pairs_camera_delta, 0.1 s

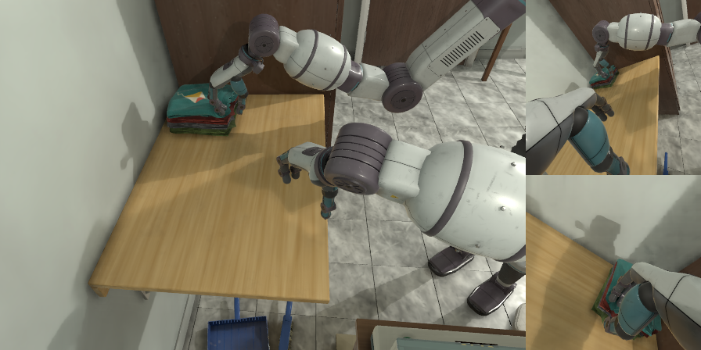R -100 -205 1067, 7 69 72, -99 -7 16, 32, tips 22 31 153, 30 84 154, 6 84 154. L 98 36 741, 2 64 77, 54 64 -55, 97, tips 21 1 153, 30 -116 155, 6 -116 155. Base. Camera 1491, -7 -69 -72

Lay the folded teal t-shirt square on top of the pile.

R: position x=+0 y=+4 z=-1 rotation rx=-0.1 ry=+0.0 rz=-0.1 grip=+1 thumb thumb_x=+0 thumb_y=+0 thumb_z=+0 index index_x=+0 index_y=+0 index_z=+0 middle middle_x=-1 middle_y=+1 middle_z=+0 | L: position x=+0 y=+0 z=+0 grip=+1 thumb thumb_x=+0 thumb_y=+0 thumb_z=+0 index index_x=+0 index_y=-1 index_z=+0 middle middle_x=+0 middle_y=+0 middle_z=+0 | base forward=+0 left=+0 turn_left=+0.0
